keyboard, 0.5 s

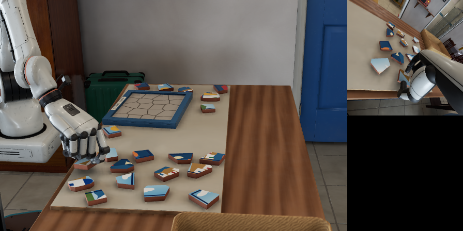R -269 658 1312, 0 100 0, 87 0 -49, 19, tips 24 38 155, 24 96 156, 9 62 90, -14 59 81, -31 59 73. Base. Camera 697, -1 37 93, 100 3 0

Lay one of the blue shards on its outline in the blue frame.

> d14 r25 w35 e14 x14 middle 0 1 0 little -1 1 -1
